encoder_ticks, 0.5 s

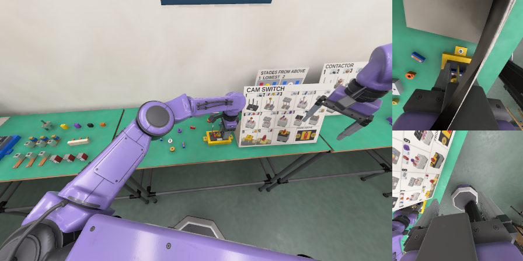R joints 149 60 44 97 77 118 -153, 480 -360 258, 0 0 -100, -64 -76 0, 94. L joints 101 -12 57 47 -31 -88 1, 574 -68 39, 0 1 -100, -96 -27 0, 38. Torso joints 725. Base. Camera 126 12 586, 63 10 -77, 16 -99 0
3745,2729,2552,3149,2923,3387,312,94,3198,1916,2694,2580,1694,1050,2061,38,725,0,0,2048

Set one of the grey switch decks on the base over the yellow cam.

3746,2730,2552,3150,2923,3388,312,94,3274,1928,2718,2593,1761,975,2087,38,725,0,0,2048
